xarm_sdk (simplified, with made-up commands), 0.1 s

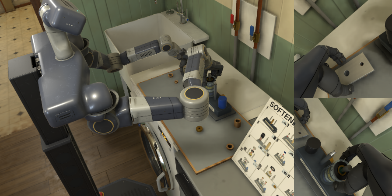R 616 4 995, -2 1 -100, 91 42 -1, 52, tips 15 12 125, 24 79 125, 7 80 125, -10 43 56, -22 42 51. L 630 248 894, 0 0 -100, -100 0 0, 61, tips 15 -9 124, 24 -85 126, 7 -85 126, -10 -40 66, -21 -39 60. Base. Camera 44 -940 1839, 20 74 -64, 92 -37 -15
right.set_servo_cartesian([615.7, 3.8, 995.5, -179.2, -0.9, 114.7])
right.set_gripper_position(464)
right.move_thumb(14.9, 11.9, 124.6)
right.move_index(23.9, 79.1, 125.4)
right.move_middle(6.6, 79.7, 125.5)
right.move_ring(-9.9, 43.3, 55.6)
right.move_little(-21.8, 41.6, 50.6)
left.set_servo_cartesian([630.3, 248.3, 893.7, 179.7, 0.1, -90.1])
left.set_gripper_position(539)
left.move_thumb(15.3, -8.8, 124.5)
left.move_index(24.1, -84.6, 125.9)
left.move_middle(6.5, -84.6, 125.7)
left.move_ring(-9.6, -40.0, 65.6)
left.move_little(-21.3, -39.0, 59.5)
base.move(0.0, 0.0, 0.0)

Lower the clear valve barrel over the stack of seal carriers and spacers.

right.set_servo_cartesian([615.9, 4.4, 998.7, -179.2, -0.9, 114.7])
right.set_gripper_position(510)
right.move_thumb(14.9, 8.9, 124.6)
right.move_index(23.9, 83.1, 125.4)
right.move_middle(6.6, 83.7, 125.5)
right.move_ring(-10.2, 42.7, 55.8)
right.move_little(-21.1, 40.8, 51.3)
left.set_servo_cartesian([630.4, 248.8, 882.8, 179.8, 0.1, -90.2])
left.set_gripper_position(460)
left.move_thumb(15.3, -13.2, 124.4)
left.move_index(24.1, -80.6, 125.9)
left.move_middle(6.6, -80.2, 125.7)
left.move_ring(-9.7, -39.9, 65.6)
left.move_little(-21.1, -39.1, 59.6)
